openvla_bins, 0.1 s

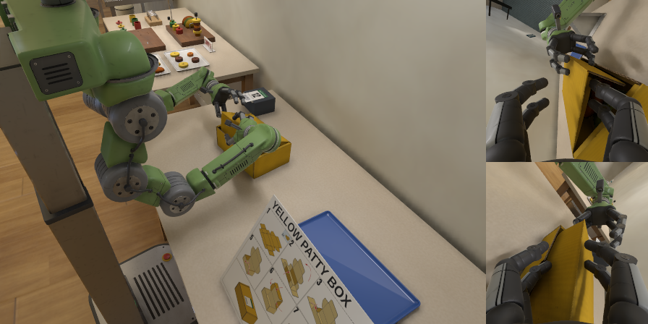R -28 -121 1191, -37 -20 91, 41 -91 -4, 54, tips 18 -35 146, 18 35 147, -18 36 146, -18 -34 146. L -32 -200 1258, 54 64 -55, -45 77 46, 62, tips 18 41 147, 18 -37 147, -18 -37 147, -18 45 147. Base. Camera 1618, 0 -76 -65

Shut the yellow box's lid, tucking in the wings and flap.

128 128 128 128 128 128 109 128 128 128 128 128 128 128 128 128 128 127 129 121 121 134 128 128 128 100 128 123 127 128 135 126 128 135 126 128 112 128 128 128 128
